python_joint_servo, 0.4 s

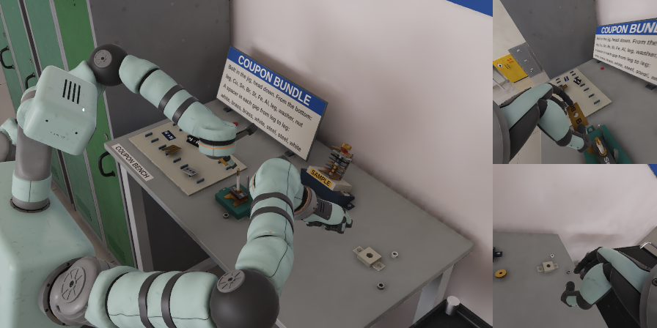R joints 147 92 -119 120 -132 84 -89, 570 -309 155, 29 25 -93, 65 -76 0, 11, tips 15 23 90, 14 56 91, 5 37 62. L joints 141 29 -109 88 -123 121 -47, 570 42 114, 42 1 -91, 1 -100 0, 27, tips 13 -13 91, 13 -67 91, 5 -38 52. Torso joints 121. Base. Camera -45 -854 937, 48 63 -61, 80 -60 0
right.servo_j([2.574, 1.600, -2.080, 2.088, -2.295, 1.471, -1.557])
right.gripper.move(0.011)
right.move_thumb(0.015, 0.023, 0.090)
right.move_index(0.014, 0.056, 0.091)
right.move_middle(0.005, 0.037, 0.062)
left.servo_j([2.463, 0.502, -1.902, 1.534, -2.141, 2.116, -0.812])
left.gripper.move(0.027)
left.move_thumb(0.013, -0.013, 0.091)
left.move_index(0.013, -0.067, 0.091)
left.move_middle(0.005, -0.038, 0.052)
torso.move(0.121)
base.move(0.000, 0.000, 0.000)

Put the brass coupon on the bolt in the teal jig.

right.servo_j([2.574, 1.598, -2.079, 2.088, -2.295, 1.471, -1.555])
right.gripper.move(0.010)
right.move_thumb(0.015, 0.023, 0.091)
right.move_index(0.015, 0.055, 0.092)
left.servo_j([2.474, 0.387, -1.882, 1.434, -2.113, 2.144, -0.818])
left.gripper.move(0.012)
left.move_thumb(0.013, -0.017, 0.090)
left.move_index(0.014, -0.061, 0.090)
